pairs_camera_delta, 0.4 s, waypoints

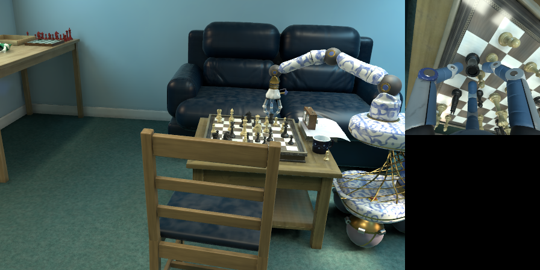R 420 -139 2358, -3 93 36, -12 36 -93, 39, tips 0 -28 146, 24 14 146, -24 14 147. Base. Camera 839, 3 -93 -36

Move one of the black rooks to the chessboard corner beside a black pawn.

position x=+0 y=+11 z=+4 rotation rx=+0.1 ry=+0.0 rz=+0.0 grip=-11 thumb thumb_x=+0 thumb_y=+6 thumb_z=+0 index index_x=-4 index_y=-2 index_z=+0 middle middle_x=+6 middle_y=-4 middle_z=+0 | base forward=+1 left=+0 turn_left=+0.0
